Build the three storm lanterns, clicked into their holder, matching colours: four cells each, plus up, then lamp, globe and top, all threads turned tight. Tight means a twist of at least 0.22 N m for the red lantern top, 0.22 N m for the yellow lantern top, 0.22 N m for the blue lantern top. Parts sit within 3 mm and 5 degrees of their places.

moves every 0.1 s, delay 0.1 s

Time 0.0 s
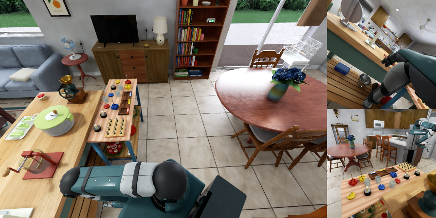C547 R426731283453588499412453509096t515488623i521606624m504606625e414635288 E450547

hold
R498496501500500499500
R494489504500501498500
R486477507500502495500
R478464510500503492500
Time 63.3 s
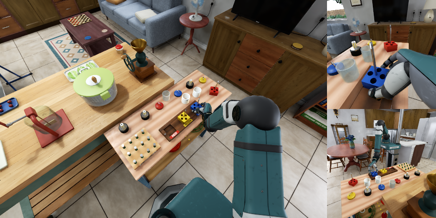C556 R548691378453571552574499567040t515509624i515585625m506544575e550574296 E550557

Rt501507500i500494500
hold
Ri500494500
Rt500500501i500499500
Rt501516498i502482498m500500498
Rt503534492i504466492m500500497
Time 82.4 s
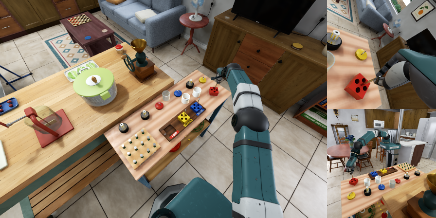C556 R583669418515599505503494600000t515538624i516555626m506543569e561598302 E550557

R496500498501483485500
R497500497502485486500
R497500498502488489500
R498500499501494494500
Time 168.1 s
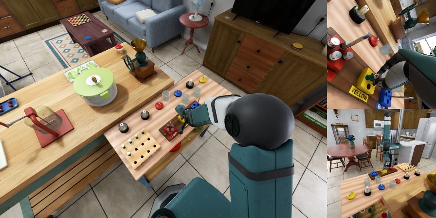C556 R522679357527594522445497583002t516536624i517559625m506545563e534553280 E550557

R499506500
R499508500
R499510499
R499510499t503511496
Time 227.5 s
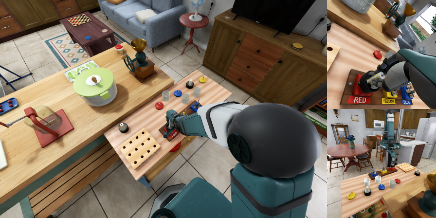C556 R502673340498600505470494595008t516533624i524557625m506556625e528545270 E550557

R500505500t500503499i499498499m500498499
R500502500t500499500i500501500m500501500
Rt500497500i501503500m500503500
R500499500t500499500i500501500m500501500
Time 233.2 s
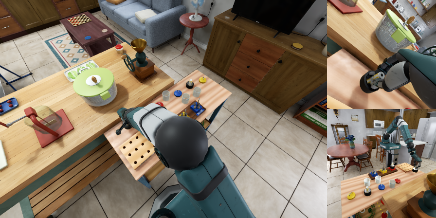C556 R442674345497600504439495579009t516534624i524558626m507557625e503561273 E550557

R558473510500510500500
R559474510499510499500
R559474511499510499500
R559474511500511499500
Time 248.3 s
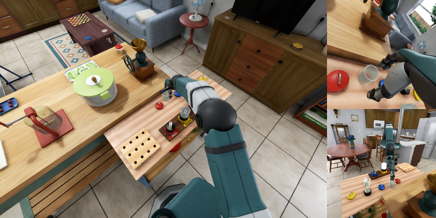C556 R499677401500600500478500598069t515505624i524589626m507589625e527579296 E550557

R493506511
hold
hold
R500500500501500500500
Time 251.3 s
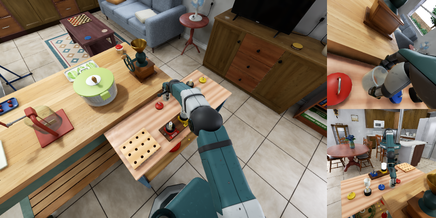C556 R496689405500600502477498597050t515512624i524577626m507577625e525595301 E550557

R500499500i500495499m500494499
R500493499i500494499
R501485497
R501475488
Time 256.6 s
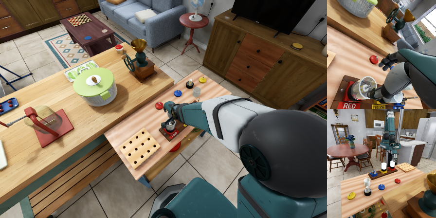C556 R500660347503600502466499594067t515506624i524588625m507587625e530541265 E550557

R482517550500501501500
R481522551500501501500
R482525549
R483526546501501501500
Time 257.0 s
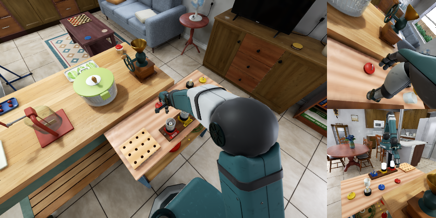C556 R492666367501600501467499594072t515503624i524590625m507590625e525554279 E550557

R486529540501501502500
R489531531
R493526519
R496518508
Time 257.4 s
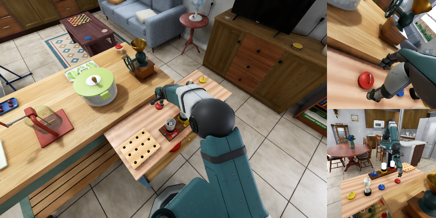C556 R486679384500600501468499595072t515503624i524590625m507590625e520573291 E550557

R499509502
hold
hold
R500500500
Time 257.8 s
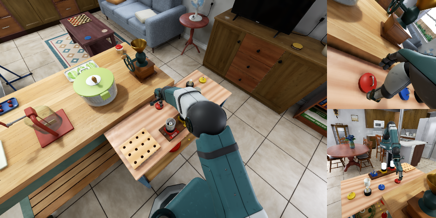C556 R485684387500600502468498595072t515503624i524590625m507590625e520577294 E550557

R500501500
R500504500
R500508500
R500513500
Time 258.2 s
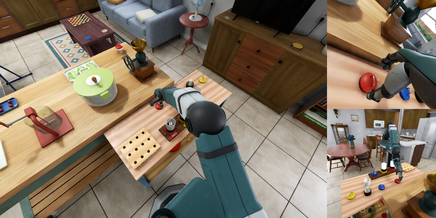C556 R485685387500600502468498595072t515503624i524590625m507590625e519578294 E550557

R500518500
R501520499
R501518499
R500514500
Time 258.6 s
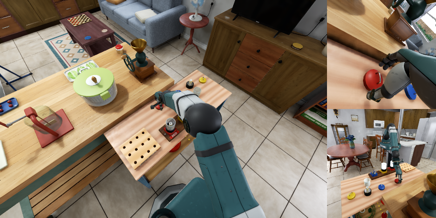C556 R485694387500600502468498595072t515503624i524590625m507590625e519584296 E550557

R500511500
R500506500
hold
hold
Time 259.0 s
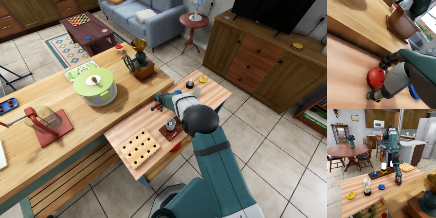C556 R485696387500600502468498595072t515503624i524590625m507590625e518586297 E550557

Rt500505500i499494500m500495500
hold
Ri500495500m500495500
Rt500505500i500495500m500495500
Rt500505500i500495500m500495500
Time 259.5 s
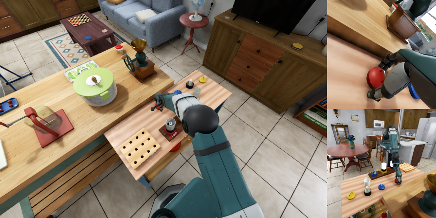C556 R485696387500600502468498595064t515506624i524584625m507586625e518586297 E550557

Rt500505500i500495500m500495500
Rt500505500i500495500m500495500
Rt500505500i500495500m500495500
Rt500505500i500495500m500495500
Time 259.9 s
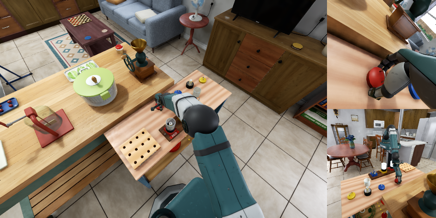C556 R485696387500600502468498595054t515510624i524578625m507579625e518586297 E550557

Rt500502500i500499500m500499500
Rt501508500i500498500m500498499
Rt501513499i499496499m500496498
R500497500t501515499i499494499m499495499
R500490500t501515499i499493499m499493499
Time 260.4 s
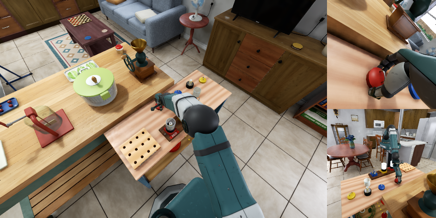C556 R485696387500600502468498595051t515511624i524576625m507577625e518586297 E550557

R502479496m500493499
R504467490
R507460481
R511460471500501500500
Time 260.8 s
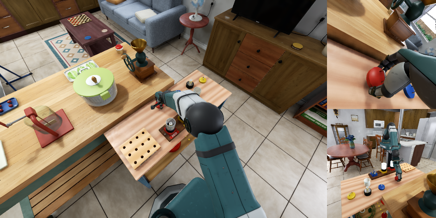C556 R485688385500600502468498595049t515512625i524576625m506577625e519578294 E550557

R514463463
R515466458
R516469455
R517470453
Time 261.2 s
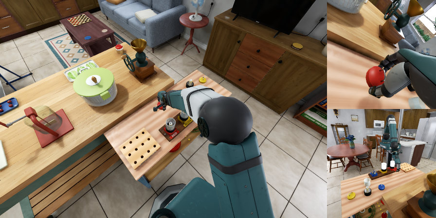C556 R491672370499600503469497595048t515513625i524576625m506576625e524558282 E550557

R518473453
R517476454499501500500
R515485459
R512496469
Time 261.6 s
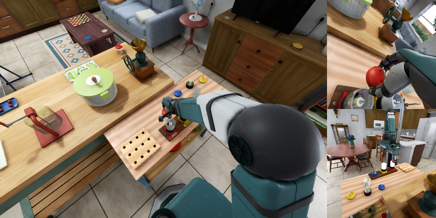C556 R498660350499600503470497595048t515513625i524576625m506576625e529543266 E550557

R508505480
R504511490
R502510497
R501505499499500500500t500513498i499492499
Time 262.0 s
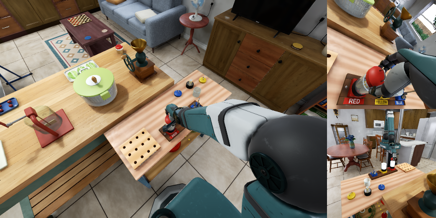C556 R502661340499600502470498595048t515513625i524576625m506576625e531539261 E550557

hold
hold
hold
R500500501501498499500
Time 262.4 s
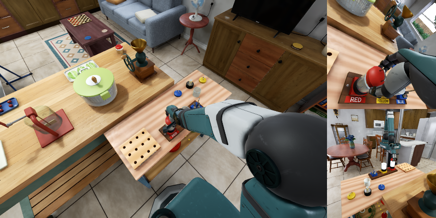C556 R502662340500600502470498595048t514513624i524576625m506576625e531540262 E550557

R500501501502496497500
R500502501502495497500
R500502501502496497500
R501502501
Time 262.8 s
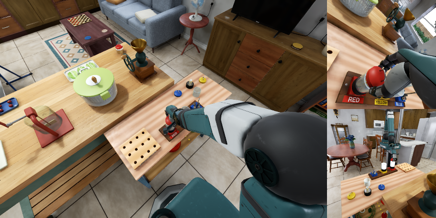C556 R502663340503600504465497594048t514513624i524576625m506576625e531540262 E550557

R501502500500499499500
R500503499
R500504500
R500503500
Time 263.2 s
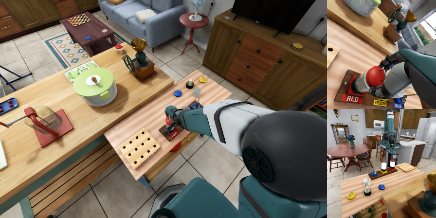C556 R503664341504600505463497593048t514513624i524576625m506576625e530541263 E550557

hold
hold
hold
R500501500500501501500
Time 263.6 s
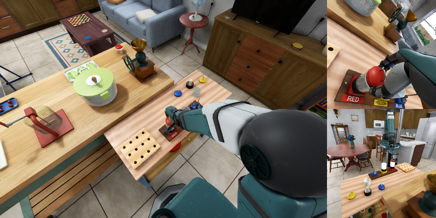C556 R503665341504600505463497593048t514513624i524576625m506576625e530541264 E550557

R501501500499506504500
R502500500498512509500
R503500500497520514500
R504500500497525519500
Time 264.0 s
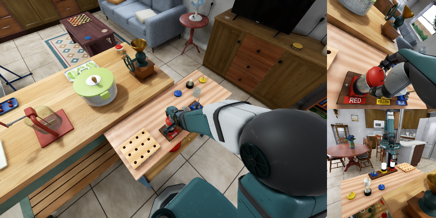C556 R503665341498600503472496596048t513513624i524576625m506576625e530541264 E550557

R504500499498528522500
R504501498501527524500t504513499
R504501498504526525500
R503502497506523525500t503510499i499494499m500497499
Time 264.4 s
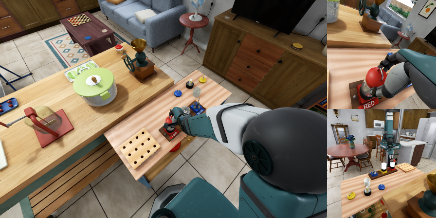C556 R503665340468594507513497599048t513513624i524576626m506575625e531541265 E550557

R502501498507518521500t500504500i500498500m500499500
R501501498506512515500t499499500i500501500m500501501
R501501499504506508500t499498500i500503500m500503501
R501501499501501501500t500499500i500501500m500501500
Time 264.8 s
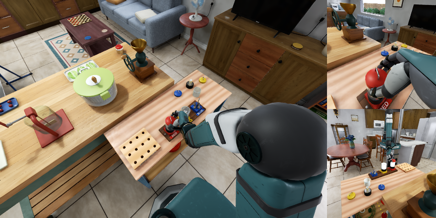C556 R503665340445579526540497592051t513511624i524578626m506576625e531544268 E550557

R499500500497495493500t500498500i500502500m500503500
R496498501494488485500t501496500i500506500m500507500
R494498502492477474500t502498500m500508500
R494497503493467466500t502500500
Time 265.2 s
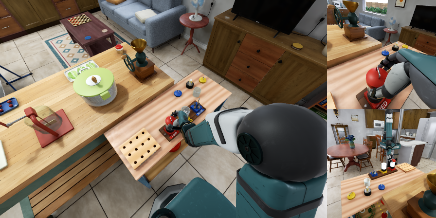C556 R503665340451585520533497594057t513509624i524581626m506580625e531543267 E550557

R494497502498460464500m500502500
R494498500503457466500t501501500
R494499498508457469500
R495500497514457470500
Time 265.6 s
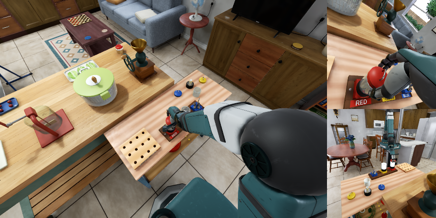C556 R502665340496600502475497597062t514508624i524585626m506585625e530541264 E550557

R496502495520458471500
R497503493524462474500t500506500i500497499m500495500
R498503494522472480500
R499502497515484488500i500495500m500495500
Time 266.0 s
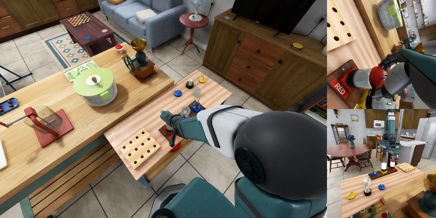C556 R502665340527589537422497563060t515510624i524584626m506584625e528541263 E550557

R500500500502497498500t500503500i500499500m500499500
R500499502490510507500t501508499i500497500m500498499
R501497505481523517500t501513499i499495500m500496499
R502497506477534524500m500495499
